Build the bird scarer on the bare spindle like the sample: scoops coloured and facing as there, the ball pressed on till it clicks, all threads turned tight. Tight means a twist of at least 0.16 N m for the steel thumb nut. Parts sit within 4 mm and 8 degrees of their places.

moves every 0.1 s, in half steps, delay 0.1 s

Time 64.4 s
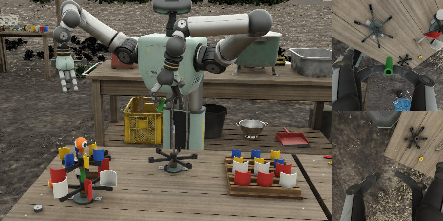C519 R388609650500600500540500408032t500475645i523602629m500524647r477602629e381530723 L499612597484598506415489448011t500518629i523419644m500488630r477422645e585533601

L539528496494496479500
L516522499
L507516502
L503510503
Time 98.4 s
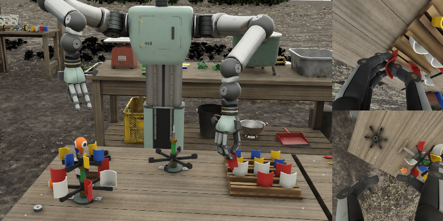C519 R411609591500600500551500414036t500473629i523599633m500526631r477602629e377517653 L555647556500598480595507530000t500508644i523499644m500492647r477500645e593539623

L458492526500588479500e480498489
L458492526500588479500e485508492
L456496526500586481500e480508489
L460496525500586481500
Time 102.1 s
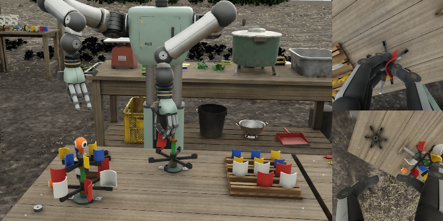C519 R411609591500600500551500414036t500473629i523599633m500526631r477602629e377517653 L500641586504598479419516557000t500508644i523500644m500492647r477500645e554526615

L460504525502586480500
L467512521502574485500
L478522517503554489500
L489524512502530493500
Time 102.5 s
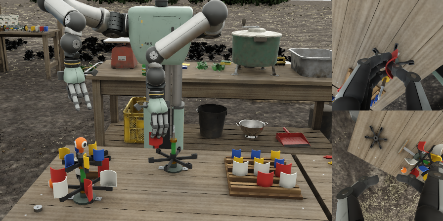C519 R411609591500600500551500414036t500473629i523599633m500526631r477602629e377516653 L491642590505598479467521592000t500508645i523500644m500492647r477500645e545526616

L497518505
L502512501
L502508501
L501506504
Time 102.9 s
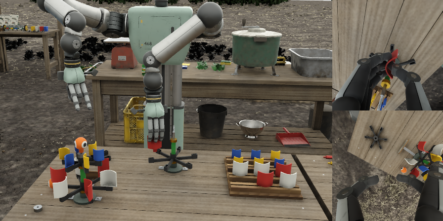C519 R411609591500600500551500414036t500473629i523599633m500526631r477602629e377516653 L490647591505598480480521596000t500508645i523500644m500492647r477500645e541528616

hold
hold
hold
hold
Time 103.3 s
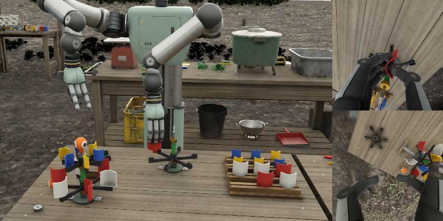C519 R411609591500600500551500414036t500473629i523599633m500526631r477602629e377516653 L490648591505598479480521596000t500508645i523500644m500492647r477500645e541529615

hold
hold
L502498501
Li500503498m500515493
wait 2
L500500500
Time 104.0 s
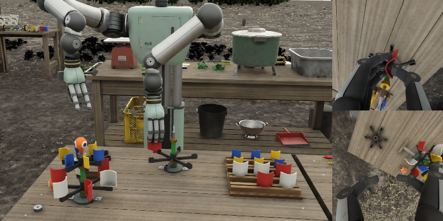C519 R411609591500600500551500414036t500473629i523599633m500526631r477602629e377516653 L490648591505598479480521596000t500508645i523500644m500492647r477500645e541529615

L496504495499498502500
L491506492499496504500
L490508488499494504500
L491506490499494504500
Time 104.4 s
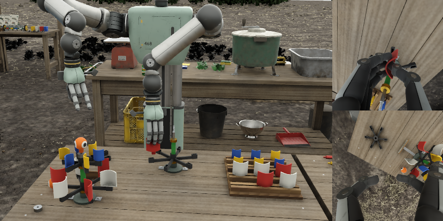C519 R411609591500600500551500414036t500473629i523599633m500526631r477602629e377516653 L488649589503598479477521595000t500508645i523500644m500492647r477500645e540530615

L494504494
L498506499
L501510502
L502512501
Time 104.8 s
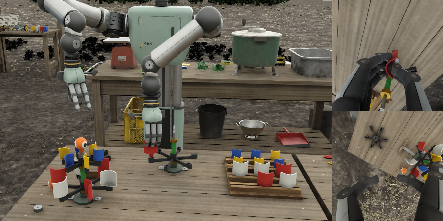C519 R411609591500600500551500414036t500473629i523599633m500526631r477602629e377516653 L486651588503598479475521595000t500508645i523500644m500492647r477500645e540532615

L502512501
L502514501
L503514503
L501512504i500502500r500505498
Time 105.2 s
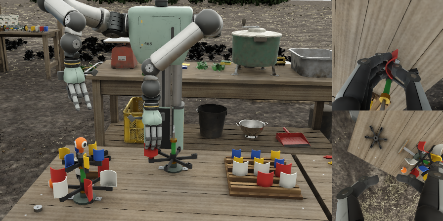C519 R411609591500600500551500414036t500473629i523599633m500526631r477602629e377516653 L487654588503598479475521595000t500508645i523500644m500492647r477500645e539534615

L501508502
hold
hold
hold
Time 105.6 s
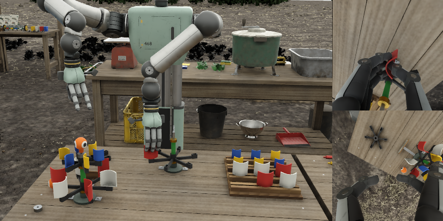C519 R411609591500600500551500414036t500473629i523599633m500526631r477602629e377516653 L486656588503598479475521595000t500508645i523500644m500492647r477500645e538536615

L503498503500498500500t500495498i500501499m500508497r500502499
Lt500499500i500499500m500501500r500500499
Lt500501500m500499500r500499500
Li500499500
Lt500501499i500499500m500499499r500499500
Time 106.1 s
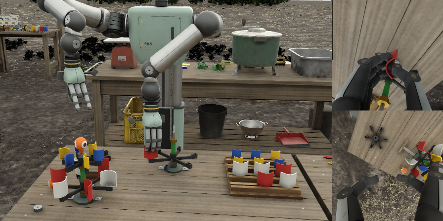C519 R411609591500600500551500414036t500473629i523599633m500526631r477602629e377516653 L487656588503598479475521594002t500509645i523499645m500490647r477499645e538536615

Lt500501500i500498500r500499500
Lt500505499i500494500m500495499r500494500
Lt500510500i500488501m500492500r500487501
Li500488502m500493500r500487501
Lt500505500m500497500r500490501
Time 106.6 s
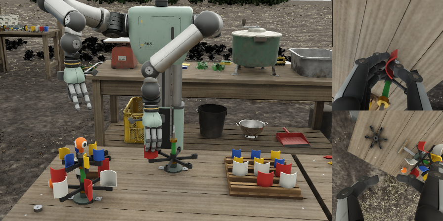C519 R411609591500600500551500414036t500473629i523599633m500526631r477602629e377516653 L487656588503598479475521594012t500515645i523491645m500485647r477492646e538536615

Lt500502500i500495501
hold
L502490501i500498500r500498500
L502474501
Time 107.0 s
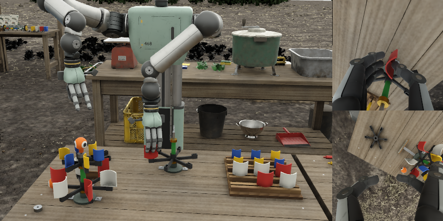C519 R411609591500600500551500414036t500473629i523599633m500526631r477602629e377516653 L487656588503598479475521594017t500518645i523485646m500483647r477485646e538536615

L504454499501496502500
L510434497499486504500
L520436492499464509500
L533460484500436513500
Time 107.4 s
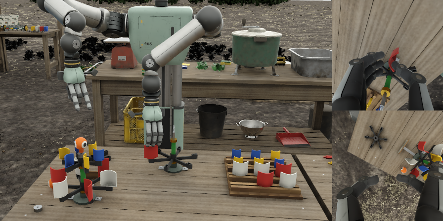C519 R411609591500600500551500414036t500473629i523599633m500526631r477602629e377516653 L487645587502598479467521592017t500518645i523484646m500483647r477483646e544528615

L543484476499416517500
L544496474500412519500
L542498474500414519500
L542498474498412520500
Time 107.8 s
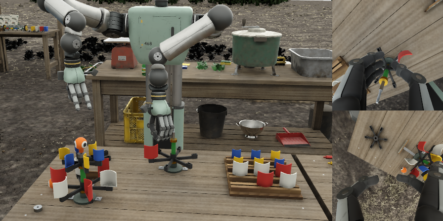C519 R411609591500600500551500414036t500473629i523599633m500526631r477602629e377516653 L495641583502598479424515563017t500518645i523484646m500483647r477483646e552531614

L543498476498412520500
L543498476500416519500
L542498474499416517500
L542500474500414519500e532520503
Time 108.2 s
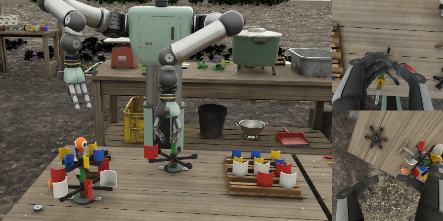C519 R411609591500600500551500414036t500473629i523599633m500526631r477602629e377516653 L503641577502598479400502503017t500518645i523484646m500483647r477483646e563536614

L543500476500416519500
L544498478498416520500
L542498481498414520500
L542498481500414519500
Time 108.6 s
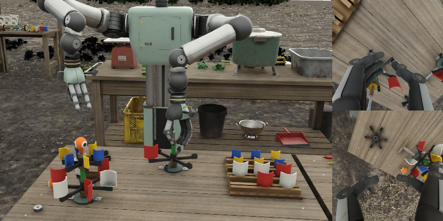C519 R411609591500600500551500414036t500473629i523599633m500526631r477602629e377517653 L512641572501598479419489443017t500518645i523484646m500483647r477483646e572540615

L543500483500414519500
L545498482500410519500
L546498486500410519500
L545498488500412519500e528514508
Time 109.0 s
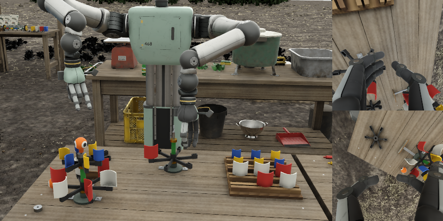C519 R411609591500600500551500414036t500473629i523599633m500526631r477602629e377517653 L523641567501598479481480404017t500518645i523484646m500483647r477483646e581546618

L546500492500412519500e526514509
L546498494500410519500e529516512
L547498496500412519500
L547498496500414519500
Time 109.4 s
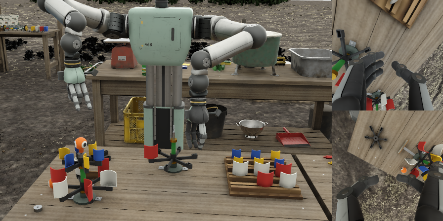C519 R411609591500600500551500414036t500473629i523599633m500526631r477602629e377517653 L531641565501598479540480410017t500518645i523484646m500483647r477483646e587548620

L548500500500412521500
L547498502500412521500
L547498504500412519500
L547498504500416519500e531508520
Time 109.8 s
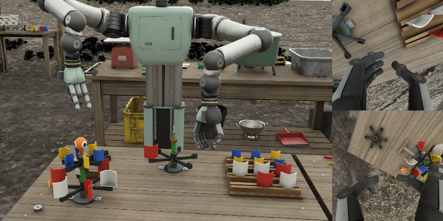C519 R411609591500600500551500414036t500473629i523599633m500526631r477602629e377516653 L542641564500598479592492461017t500518645i523484646m500483647r477483646e597553625

L550498506500414519500
L550498506501414518500
L548498506501414518500
L546498507501416518500
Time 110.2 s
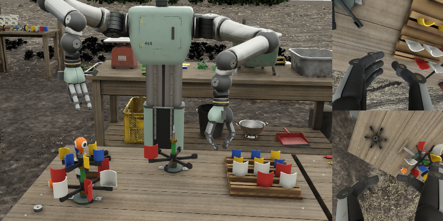C519 R411609591500600500551500414036t500473629i523599633m500526631r477602629e377516653 L553641565500598480597505524017t500518645i523484646m500483647r477483646e604556630

L548498506500414521500
L550500506500412521500
L550498506500412519500e523504520
L548498506501412518500e520502519
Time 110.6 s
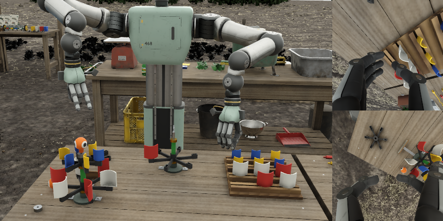C519 R411609591500600500551500414036t500473629i523599633m500526631r477602629e377516653 L563642566499598479562517577017t500518645i523484646m500483647r477483646e611558636

L544518507501418518500e515512516
L535550506500434515500
L523562506500456508500
L509550503499478504500
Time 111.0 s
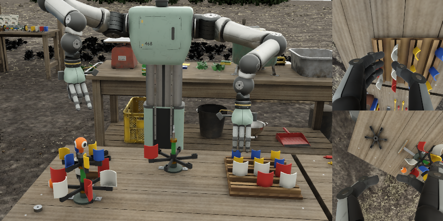C519 R411609591500600500551500414036t500473629i523599633m500526631r477602629e377517653 L572649567499598480511520597017t500518645i523484646m500483647r477483646e613562640

L501528502
L499512502
hold
hold
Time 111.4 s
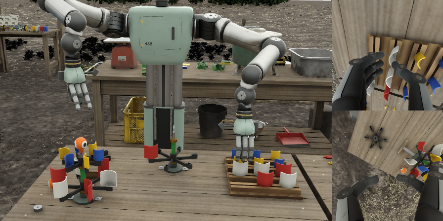C519 R411609591500600500551500414036t500473629i523599633m500526631r477602629e377516653 L572654567499598479505521598017t500518645i523484646m500483647r477483646e613564640

hold
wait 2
L497496503
hold
hold
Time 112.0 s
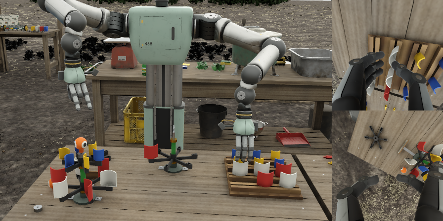C519 R411609591500600500551500414036t500473629i523599633m500526631r477602629e377516653 L572654567499598479505521598017t500518645i523484646m500483647r477483646e613564640

hold
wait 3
L498514501
L498530501
L498536501
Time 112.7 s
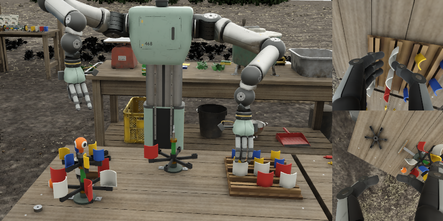C519 R411609591500600500551500414036t500473629i523599633m500526631r477602629e377516653 L572656567499598479505521598017t500518645i523484646m500483647r477483646e613564640

L499532502t500499500i500501500m500502500r500501500
L499522504t500496500i500504500m500505500r500504500
L501508502
L501500502t500496500i500504500m500505500r500504500
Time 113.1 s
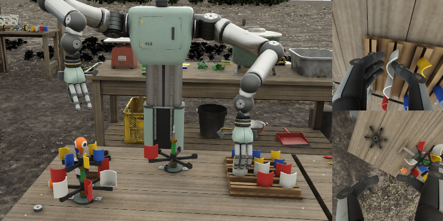C519 R411609591500600500551500414036t500473629i523599633m500526631r477602629e377516653 L572662567499598479505521598012t500516645i523486646m500487647r477486646e611567639

Lt500496500i500505500m500505500r500504500
Lt500496500m500505500r500504500
Lt500496500i500505500m500505500r500504500
Lt500496500i500505500m500505500r500504500
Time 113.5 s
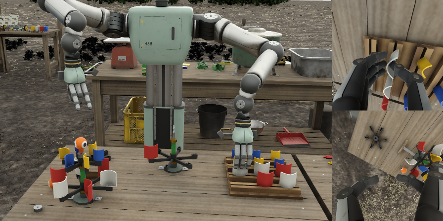C519 R411609591500600500551500414036t500473629i523599633m500526631r477602629e377516653 L572663567499598479505521598004t500512645i523490646m500491647r477489646e611568639

L499496502t500498500i500505500m500502500r500504500
L499484502t500501500m500500499r500504500
L499468502500504500500t500497499i500501500m500503499r500501500
L492448502501516496500t500491496i500503498m500507497r500502498
